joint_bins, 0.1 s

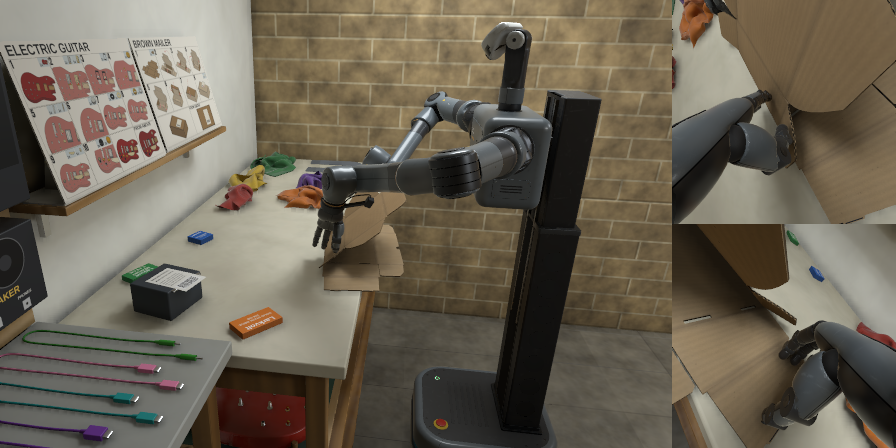R joints 59 84 -91 128 33 -32 59, 501 -180 858, 0 0 -100, 87 50 1, 68, tips 16 3 123, 27 86 125, 6 89 124, -16 89 121. L joints 62 80 -74 122 82 -57 -25, 509 236 893, 8 40 -91, -22 90 37, 64, tips 33 -68 101, 33 -144 95, 6 -154 100, -22 -144 97. Torso joints 643. Base. Camera 332 1446 1465, 12 -92 -37, -99 -14 2

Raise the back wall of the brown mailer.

128 128 128 128 128 128 128 175 128 128 128 128 128 128 128 128 128 128 128 128 124 131 132 123 144 136 113 172 129 128 128 128 129 128 128 128 128 128 128 128 128 128 128 128
